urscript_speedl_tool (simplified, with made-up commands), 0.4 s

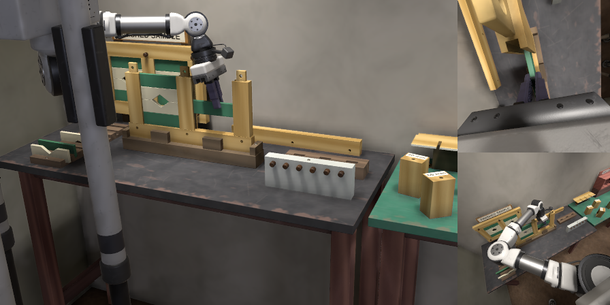R -50 462 1534, 22 97 -10, -44 1 -90, 8. Base. Camera 630, -2 37 93, 100 4 0

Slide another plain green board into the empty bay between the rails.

speedl(in_tool([-0.025, 0.001, 0.106, 0.00, 0.00, 0.00]), a=5)
rq_move(255)
set_base([0.000, 0.000, 0.000])
